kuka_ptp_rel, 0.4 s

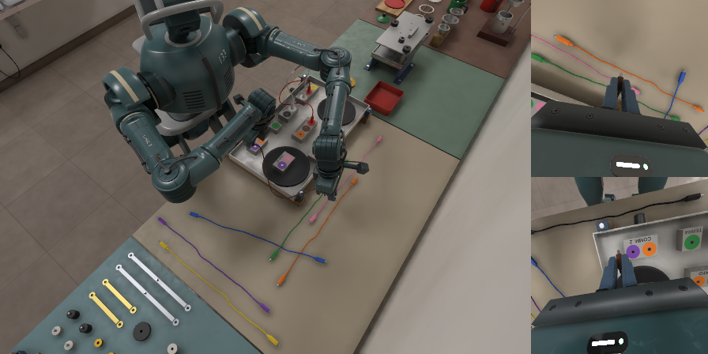R joints 92 11 -84 110 107 -96 88, 283 17 112, -22 -6 -97, -22 97 -1, 9. L joints 95 16 -94 72 82 -86 -100, 584 79 97, 22 9 -97, 41 -91 0, 9. Torso joints 321. Base. Camera 779 -360 924, -39 34 -86, 67 74 0

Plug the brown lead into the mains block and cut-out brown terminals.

R: PTP_REL {A1 4.56, A2 -7.35, A3 -0.63, A4 -0.47, A5 -8.28, A6 2.72, A7 -4.28}
R: GRIP(0.1)
L: PTP_REL {A1 -0.77, A2 8.86, A3 4.92, A4 2.60, A5 10.11, A6 -6.52, A7 4.86}
L: GRIP(0.2)
SET_torso({t1 -0.9})
